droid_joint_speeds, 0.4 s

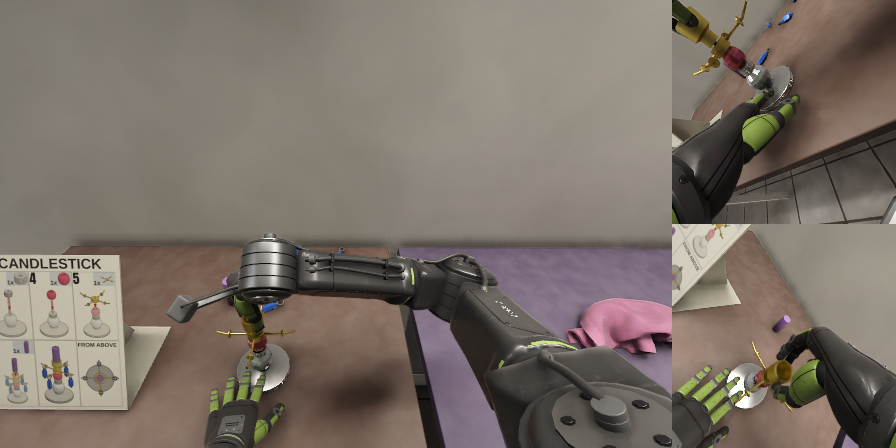R joints 56 39 -57 121 35 -98 66, 476 -145 165, 1 0 -100, 100 -7 1, 34, tips 13 22 124, 24 71 125, 6 71 125, -10 42 56, -22 42 51. L joints 77 6 -122 108 -160 69 -80, 375 -68 -10, 10 4 -99, -87 48 -7, 48, tips 69 -88 87, 34 -145 94, 6 -157 98, -23 -148 93, -49 -122 84. Torso joints 458. Base. Camera 93 -52 624, 66 -48 -58, -59 -81 0

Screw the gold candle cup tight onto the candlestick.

[0.00, 0.39, 0.12, -0.24, 1.04, 1.05, -1.85, 0.53, 0.002, -0.006, 0.000, 0.000, 0.006, 0.000, 0.000, 0.007, 0.000, 0.001, -0.003, 0.019, 0.001, -0.004, 0.014, 0.00, 0.00, 0.00, 0.00, 0.00, 0.00, 0.00, 0.65, 0.000, 0.000, 0.000, 0.000, 0.001, 0.002, 0.000, 0.000, 0.000, 0.000, 0.000, 0.000, 0.000, 0.000, 0.000, 0.000, 0.000, 0.000, 0.000]
